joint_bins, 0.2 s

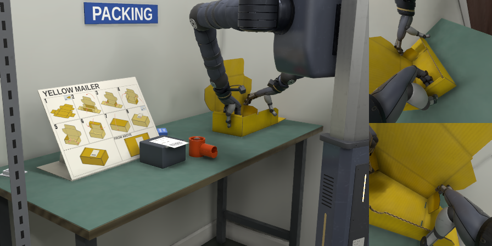R joints 71 41 -110 76 31 -19 65, 641 -223 64, 15 5 -99, 93 32 16, 96, tips 15 -36 106, 21 130 107, 4 130 108, -13 131 104, -31 125 83. L joints 90 1 -149 71 6 4 103, 554 -19 46, 3 6 -100, -42 91 4, 22, tips 16 -26 124, 23 -63 124, 7 -63 123, -10 -41 51, -21 -40 56. Torso joints 760. Base. Camera -991 973 486, 87 -43 -23, -44 -90 0

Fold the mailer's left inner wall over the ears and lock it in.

127 130 129 130 126 127 129 255 128 128 128 128 128 128 128 128 128 128 128 128 128 128 128 134 128 127 136 129 125 129 15 129 126 127 128 129 128 127 129 128 128 128 128 128 128 128 128 128 128 128
